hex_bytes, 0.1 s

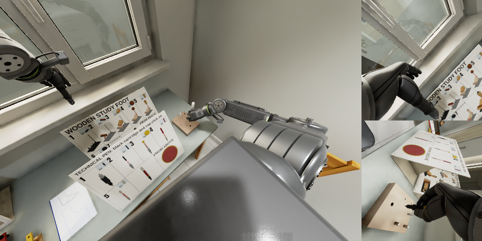R 66 583 422, -25 83 51, -90 0 -44, 7, tips 14 29 104, 18 50 105, 4 48 105, -9 32 94, -16 31 81. L -362 269 296, 0 100 0, 59 0 -81, 81, tips 13 10 103, 18 -89 104, 3 -90 105, -11 -90 102, -24 -88 86. Base. Head -36 55. Camera 711, 0 82 57, 100 0 0

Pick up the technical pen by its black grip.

760825750800800800FFF800800800800800800800800800800800800800800800800800800800800800000800800800800800800800800800800800800800800800800800800800800
